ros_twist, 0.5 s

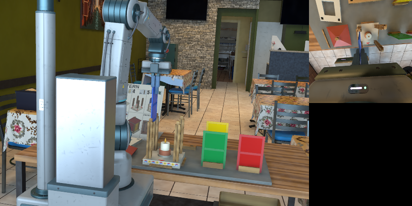R 406 -72 300, 0 0 -100, -2 -100 0, 3. Base. Camera -994 -339 504, 97 18 -17, 20 -98 5

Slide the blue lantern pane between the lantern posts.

twist: {linear: {x: -0.001, y: 0.000, z: -0.156}, angular: {x: 0.00, y: 0.00, z: 0.00}}
gripper: {position: 0.000}
cmd_vel: {linear: {x: 0.000, y: 0.000}, angular: {z: 0.000}}
